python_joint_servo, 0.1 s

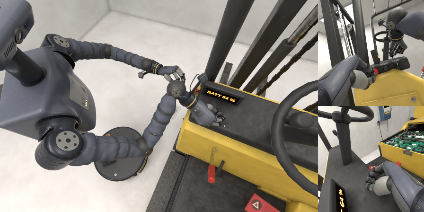R joints 39 5 -18 105 -39 -105 106, 635 -264 1190, 78 -8 -62, -9 -100 0, 3, tips 15 38 124, 24 57 125, 6 56 125, -10 40 66, -21 39 59. L joints 38 34 -55 105 -164 5 -129, 567 -28 1133, 39 -77 -50, -52 26 -81, 0, tips 15 -41 123, 21 -51 126, 4 -50 124, -12 -51 122, -27 -53 109. Torso joints 820. Camera 336 -422 1766, 12 45 -89, 94 -34 -4
right.servo_j([0.680, 0.081, -0.322, 1.832, -0.683, -1.840, 1.856])
right.gripper.move(0.003)
right.move_thumb(0.015, 0.038, 0.124)
right.move_index(0.024, 0.057, 0.125)
right.move_middle(0.006, 0.056, 0.125)
right.move_ring(-0.010, 0.040, 0.066)
right.move_little(-0.021, 0.039, 0.059)
left.servo_j([0.663, 0.599, -0.955, 1.829, -2.862, 0.085, -2.248])
left.gripper.move(0.000)
left.move_thumb(0.015, -0.041, 0.123)
left.move_index(0.021, -0.051, 0.126)
left.move_middle(0.004, -0.050, 0.124)
left.move_ring(-0.012, -0.051, 0.122)
left.move_little(-0.027, -0.053, 0.109)
torso.move(0.820)

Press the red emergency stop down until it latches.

right.servo_j([0.651, 0.111, -0.294, 1.887, -0.594, -1.787, 1.793])
right.gripper.move(0.000)
right.move_thumb(0.020, 0.071, 0.106)
right.move_index(0.019, 0.037, 0.117)
right.move_middle(0.005, 0.038, 0.115)
right.move_ring(-0.010, 0.040, 0.063)
right.move_little(-0.020, 0.039, 0.056)
left.servo_j([0.663, 0.600, -0.955, 1.829, -2.862, 0.084, -2.247])
left.move_thumb(0.016, -0.044, 0.122)
left.move_index(0.021, -0.049, 0.125)
left.move_middle(0.004, -0.049, 0.125)
left.move_ring(-0.012, -0.052, 0.122)
